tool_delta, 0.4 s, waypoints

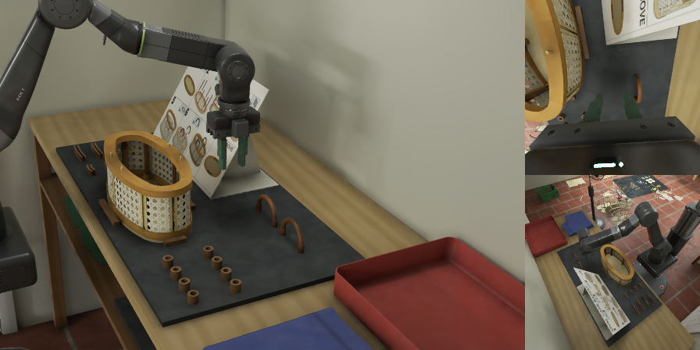R -43 669 1435, -1 100 0, 89 1 46, 36. Base. Camera 824, 2 44 90, 100 -4 0

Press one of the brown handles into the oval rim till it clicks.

R461573541499500500500 B500500500
